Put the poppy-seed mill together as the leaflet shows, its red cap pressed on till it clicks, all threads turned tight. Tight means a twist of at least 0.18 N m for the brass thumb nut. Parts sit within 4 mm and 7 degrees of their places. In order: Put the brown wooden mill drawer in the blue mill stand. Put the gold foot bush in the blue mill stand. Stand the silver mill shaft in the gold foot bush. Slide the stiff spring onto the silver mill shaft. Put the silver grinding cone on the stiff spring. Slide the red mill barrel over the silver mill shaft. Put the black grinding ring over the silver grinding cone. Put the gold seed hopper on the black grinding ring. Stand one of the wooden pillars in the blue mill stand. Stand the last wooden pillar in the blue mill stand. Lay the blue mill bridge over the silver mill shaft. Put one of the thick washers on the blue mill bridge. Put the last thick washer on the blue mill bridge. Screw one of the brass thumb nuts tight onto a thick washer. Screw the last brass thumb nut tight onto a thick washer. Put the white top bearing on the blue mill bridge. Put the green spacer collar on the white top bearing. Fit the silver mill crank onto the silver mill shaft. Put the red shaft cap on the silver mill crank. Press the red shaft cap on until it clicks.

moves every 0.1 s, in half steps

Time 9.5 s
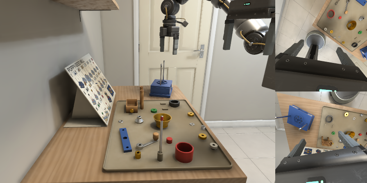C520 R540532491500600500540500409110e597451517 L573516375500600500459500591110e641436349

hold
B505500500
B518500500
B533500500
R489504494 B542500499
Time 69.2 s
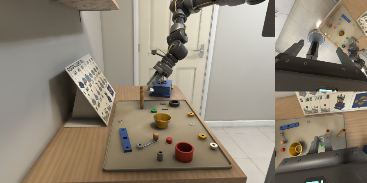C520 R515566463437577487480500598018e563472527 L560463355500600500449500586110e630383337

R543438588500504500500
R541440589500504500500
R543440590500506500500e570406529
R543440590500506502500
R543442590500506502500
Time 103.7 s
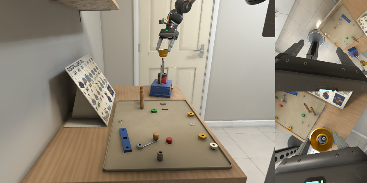C520 R539535530464587465430500572076e605425536 L561463355500600500449500586110e630383337

R500574500
R500584500
R500582502
R500566498
R502546498
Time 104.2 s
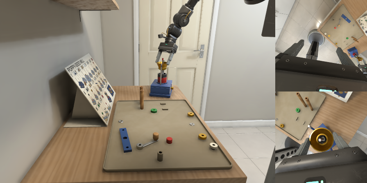C520 R538555530464587465430500572076e598439539 L560463356500600500449500586110e630383337

R502522498
R502506498
hold
hold
R500502500
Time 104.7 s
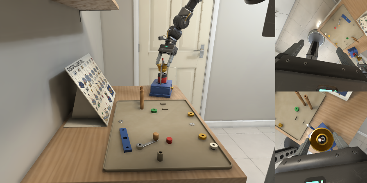C520 R539557530464587466430500572076e596442540 L560463355500600500449500586110e630383337

R500506500
R500508498
R500510498
R500510498
R500510500
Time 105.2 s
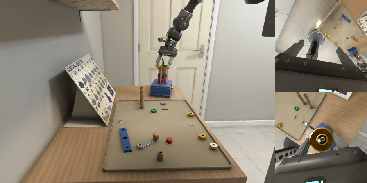C520 R538559530464587465430500572076e595443540 L560463355500600500449500586110e630383337

R500510500
R500510500
R500508500
hold
R502500498
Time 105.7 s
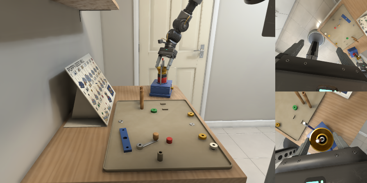C520 R538562530464587466430500572076e594445540 L560463355500600500449500586110e630383337

hold
hold
hold
R500500500500500500510
hold
hold
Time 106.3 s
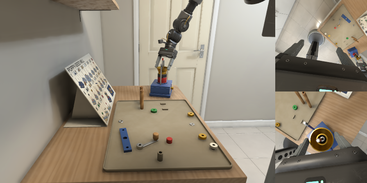C520 R538562530464587466430500572086e594445540 L560463355500600500449500586110e630383337

hold
R502496500
R507480505
R514464512
R517460511502498498500
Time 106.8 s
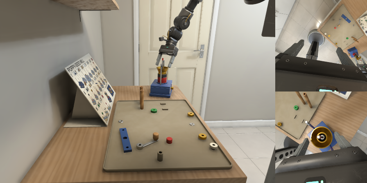C520 R540557531464587466430500572086e596442540 L560463355500600500449500586110e630383337

R510464502503498494497
R493474477505498493500e501478494
R477484452507498493500
R462494429509498491490
R456502416509498491479
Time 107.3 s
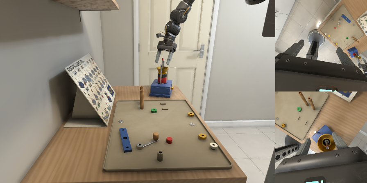C520 R536552521471591471429500570066e595436538 L561463355500600500449500586110e630383337

R451508408507500491500
R451510410507500493490
R451512410507498493500
R453514412507498493489
R453516410507500493500
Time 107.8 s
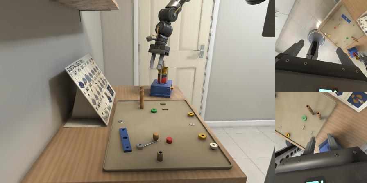C520 R523555497477594477428500570041e580444535 L560463355500600500449500586110e630383337

R453518410507500491491
R453522410509500491500
R451524412509500493500
R452528414509498493500
R459530423509498491500
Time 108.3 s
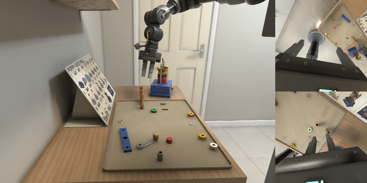C520 R510562474484597484428500569032e562466527 L560463355500600500449500586110e630383337

R470532443509500491500
R483530465507500493500
R494520485
hold
R502500500
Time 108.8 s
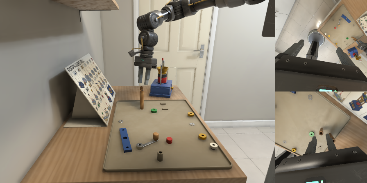C520 R507567468488599487428500569032e554478519 L560463355500600500449500586110e630383337

hold
R500502498
R496518497
R495536495
R495546493e490518486
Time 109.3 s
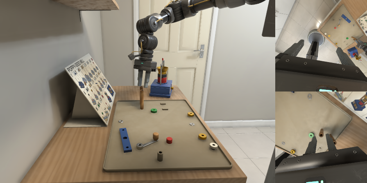C520 R506572467489599487428500569032e553480518 L560463355500600500449500586110e630383337

R495544495
R494532497
R498518498
R500506498
hold
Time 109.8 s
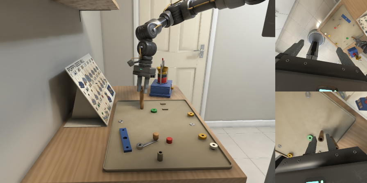C520 R505578466488599487428500569032e551483515 L560463355500600500449500586110e630383337

hold
R500500500500500500476
hold
hold
hold
hold
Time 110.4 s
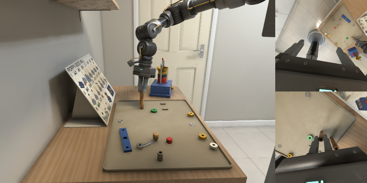C520 R505578466488599487428500569017e552483515 L560463355500600500449500586110e630383337

hold
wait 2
R502478500
R502454500
R500438500
R504432503500498500500
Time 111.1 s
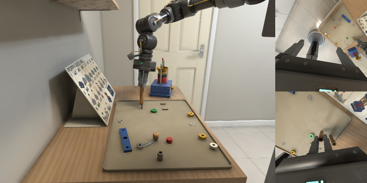C520 R505569467488598487428500569017e552480517 L560463355500600500449500586110e630383337

R512422516497496504500
R519414533495494505500
R529416551491494507500
R537422560489494508500
R542428567486494510500
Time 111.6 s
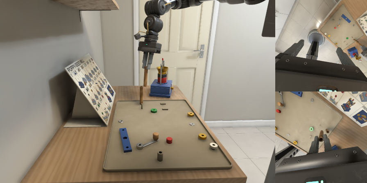C520 R512548478483597480424500566017e565462529 L560463355500600500449500586110e630383337

R544434569486494510500
R546438572486494510500e603406538
R545442574489494508500e599426527
R545442576491494507500
R547446578495494503500
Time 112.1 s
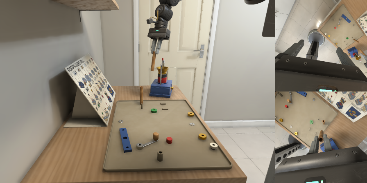C520 R524532497477592470421500561017e590440538 L560463355500600500449500586110e630383337

R548450580502492498500
R548454582509490493500
R543466573518490487500
R537480562525490484500
R526498544522490485500
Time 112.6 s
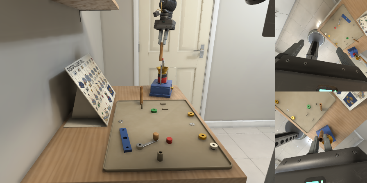C520 R536523516487597481416499554017e601426535 L561463355500600500449500586110e630383337

R516510529516490488500
R508510513
R503504505
hold
hold
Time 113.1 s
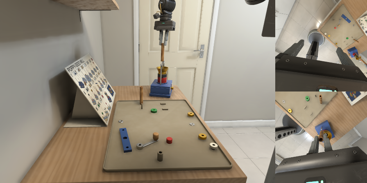C520 R537525519491599485414500551017e598425534 L560463355500600500449500586110e630383337

R497500493
R494502489
R492504489
R494504489
R497506493
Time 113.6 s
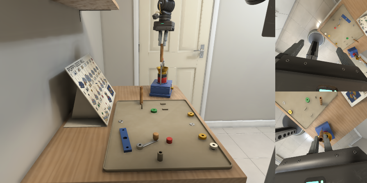C520 R535526517491599485414500551017e596426534 L560463355500600500449500586110e630383337

R499508496
R500508498
R500510498
R500512498
R500512500
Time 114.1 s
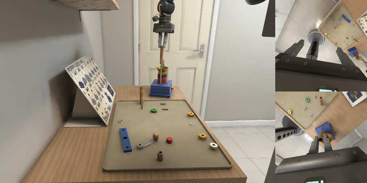C520 R535528516491599485414500551017e595427534 L560463355500600500449500586110e630383337

hold
hold
hold
R502524498
R500552498
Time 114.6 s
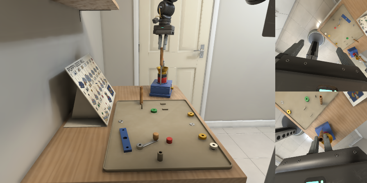C520 R536532516491599485414500551017e594428535 L561463355500600500449500586110e630383337

R500572500
R500580500
R500586500
R500586500
R500576500
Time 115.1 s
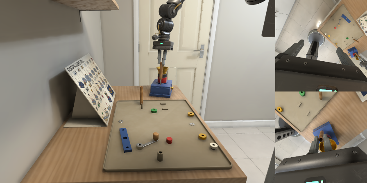C520 R535554516492598485414501551017e586440536 L560463355500600500449500586110e630383337

R500562500
R500540500502500500500
R500520498
R500506500
hold
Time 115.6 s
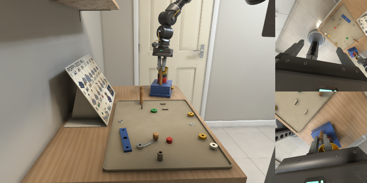C520 R535562516492599486414500551017e581445536 L560463355500600500449500586110e630383337

hold
R500500498500500500510
R500500498500500500509
hold
hold
R502486502
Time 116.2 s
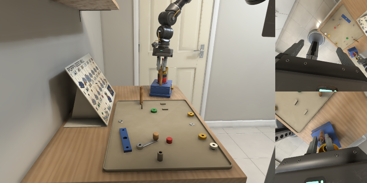C520 R535562516492599486414500551026e581445536 L560463355500600500449500586110e630383337

R505464505e523482506
R503450505
R500450498
R487464482500498500500
R468484459
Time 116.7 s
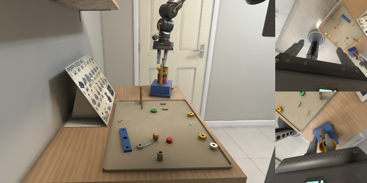C520 R535551516491599486414500551026e586440536 L561463355500600500449500586110e630383337

R451504438500498500503
R439520426
R431528421500498500505
R430534418
R431538423500498500500
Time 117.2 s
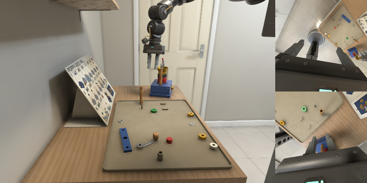C520 R519556497492599485413500549031e571455532 L560463355500600500449500586110e630383337

R435542425
R445542437
R461542454500498502500
R479530477
R493514491
